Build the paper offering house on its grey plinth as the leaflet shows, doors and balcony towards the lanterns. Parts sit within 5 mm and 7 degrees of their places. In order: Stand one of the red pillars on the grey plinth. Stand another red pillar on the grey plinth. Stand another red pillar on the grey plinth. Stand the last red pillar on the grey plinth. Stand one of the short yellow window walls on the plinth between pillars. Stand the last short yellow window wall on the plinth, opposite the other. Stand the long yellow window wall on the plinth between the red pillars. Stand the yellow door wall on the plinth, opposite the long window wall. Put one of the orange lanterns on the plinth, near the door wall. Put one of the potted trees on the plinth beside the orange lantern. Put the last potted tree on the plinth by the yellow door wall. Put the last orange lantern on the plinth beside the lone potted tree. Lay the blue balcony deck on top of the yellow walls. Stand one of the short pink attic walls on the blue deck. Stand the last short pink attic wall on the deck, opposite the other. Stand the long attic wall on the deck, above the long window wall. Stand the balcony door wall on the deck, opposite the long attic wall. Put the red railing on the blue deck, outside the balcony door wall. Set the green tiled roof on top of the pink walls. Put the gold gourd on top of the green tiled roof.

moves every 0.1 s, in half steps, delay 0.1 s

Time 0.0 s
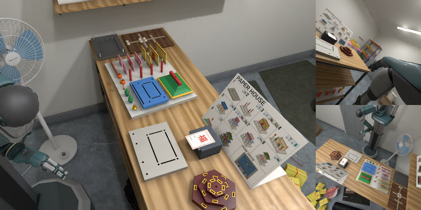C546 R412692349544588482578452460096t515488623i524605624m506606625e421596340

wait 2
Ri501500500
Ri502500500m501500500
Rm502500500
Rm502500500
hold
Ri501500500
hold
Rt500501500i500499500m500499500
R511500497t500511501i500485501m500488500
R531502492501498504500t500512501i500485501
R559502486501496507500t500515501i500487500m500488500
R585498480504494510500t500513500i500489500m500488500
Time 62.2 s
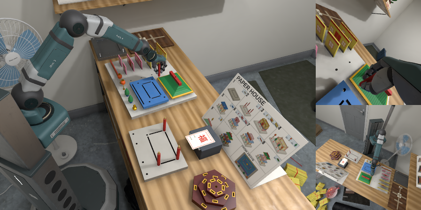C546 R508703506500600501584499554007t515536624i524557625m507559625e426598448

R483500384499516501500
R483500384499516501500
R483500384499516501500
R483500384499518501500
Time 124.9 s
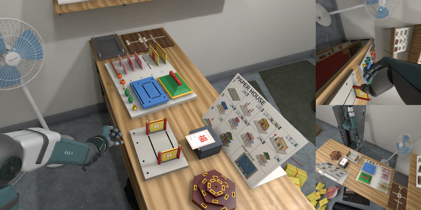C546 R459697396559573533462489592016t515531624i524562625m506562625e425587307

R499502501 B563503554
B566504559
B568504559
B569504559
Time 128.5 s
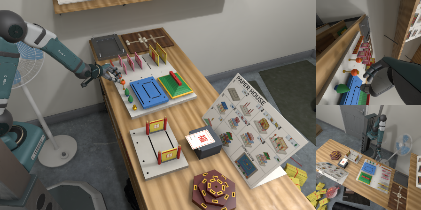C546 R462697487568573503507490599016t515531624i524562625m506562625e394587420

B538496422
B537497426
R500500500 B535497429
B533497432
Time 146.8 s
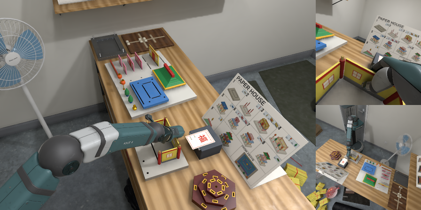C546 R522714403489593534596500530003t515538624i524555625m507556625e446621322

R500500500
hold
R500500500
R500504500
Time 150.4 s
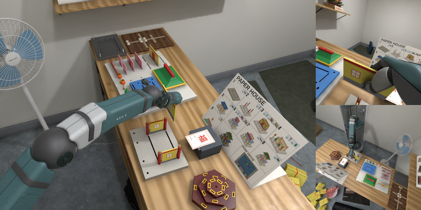C546 R518682425487590542595499531003t515538624i523555625m507556625e441619325

B462500496
B458500496
B463500496
B477500497
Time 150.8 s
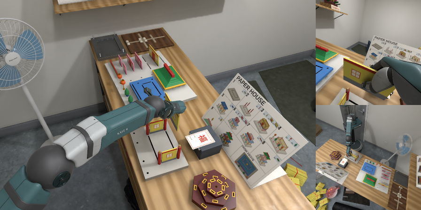C546 R522682407488590542596499530003t515538624i523555625m507556625e442619308

hold
hold
hold
hold
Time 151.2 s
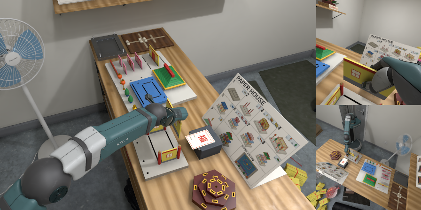C546 R522682403488590542596499529003t515538624i523555625m507556625e442619306

hold
hold
hold
hold
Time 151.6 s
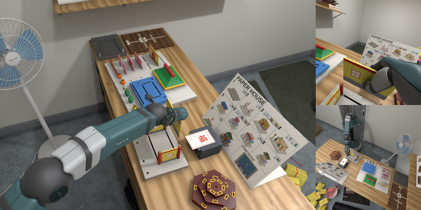C546 R522682403488590542596499529003t515538624i523555625m507556625e443619306

R500518500
R500542500
R500570500
R500590500
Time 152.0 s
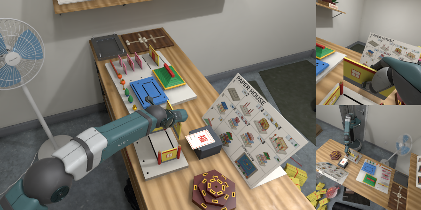C546 R522688403488590542596499529003t515538624i523555625m507556625e444622307

R500602500
R501598499
R501578499
R501552499
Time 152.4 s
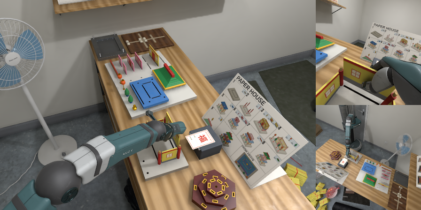C546 R522709403488590542596499529003t515538624i523555625m507556625e446631310

R500526500
hold
hold
hold
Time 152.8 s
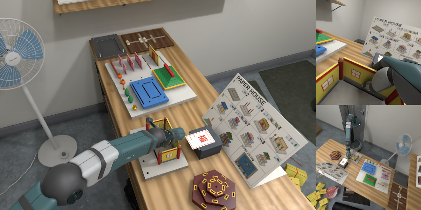C546 R522714403488590542596499529003t515538624i523555625m507556625e447633310

hold
R501500499
R501504499
R500510500501502501500
R500512500
R500508500
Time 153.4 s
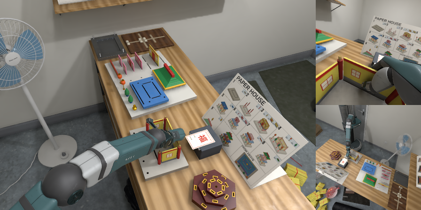C546 R522715403488590543596500528003t515538624i523555625m507556625e447634310

hold
hold
R499506499
R499512499
R500514500
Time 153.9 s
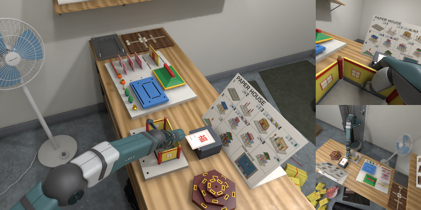C546 R522716403488590543596500528003t515538624i523555625m507556625e447635310

R500510500
R500506500
hold
hold
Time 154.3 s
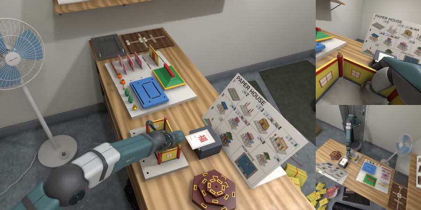C546 R522718403488590543596499528003t515538624i523555625m507556625e447636311

Rt500501500
Rt500499500i500501500m500499500
Rt500498500i500502500m500502500
Rt500496500i500505500m500505500
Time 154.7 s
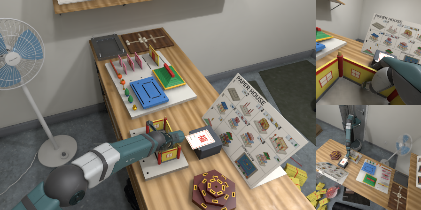C546 R522718403488590543596500528004t515536624i523556625m507556625e447636311

Rt500494500i500506500m500507500
Rt500496500
hold
hold
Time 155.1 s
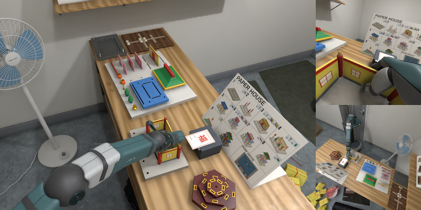C546 R522718403488590543596500528015t515532624i523562625m507562625e447636311

R500488500
R500468500
R500444500
R500424500
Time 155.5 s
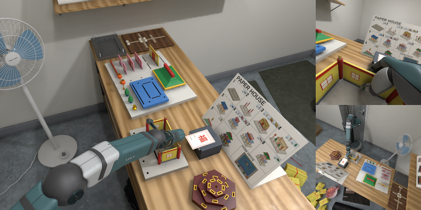C546 R522712403488590543596499528016t515532624i523562625m507563625e446632310

R514420489497500497500
R537432469494500497500
R558450451490500496500
R572468439489500494500
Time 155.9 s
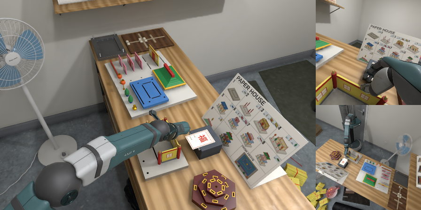C546 R529698397490591539596498528016t515532624i523562625m507563625e447626306

R569482442490502496500
R554492455493502496500
R534496472494500497500
R516496487
